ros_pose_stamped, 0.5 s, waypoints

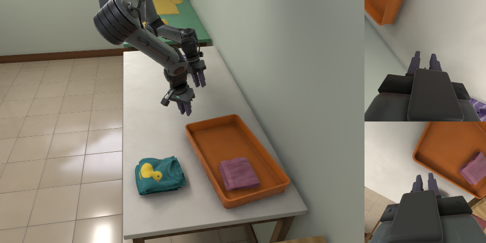R 235 -383 192, 22 12 -97, 81 -58 11, 18. L 344 -85 136, 27 -26 -93, -68 63 -37, 28. Base. Camera 119 -1358 933, 8 77 -63, 100 -10 0
right_pose: {position: {x: 0.2352, y: -0.3829, z: 0.1925}, orientation: {x: -0.880, y: -0.458, z: -0.129, w: 0.003}}
right_gripper: {position: 0.0177}
left_pose: {position: {x: 0.3437, y: -0.0853, z: 0.1357}, orientation: {x: -0.392, y: 0.900, z: -0.176, w: 0.074}}
left_gripper: {position: 0.0278}
base: {forward: 0.0000, left: 0.0000, turn_left: 0.000}

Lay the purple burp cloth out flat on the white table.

right_pose: {position: {x: 0.2349, y: -0.3828, z: 0.1924}, orientation: {x: -0.880, y: -0.458, z: -0.130, w: 0.003}}
left_pose: {position: {x: 0.3432, y: -0.0850, z: 0.1355}, orientation: {x: -0.392, y: 0.900, z: -0.176, w: 0.075}}
base: {forward: -0.0673, left: 0.1284, turn_left: 0.166}
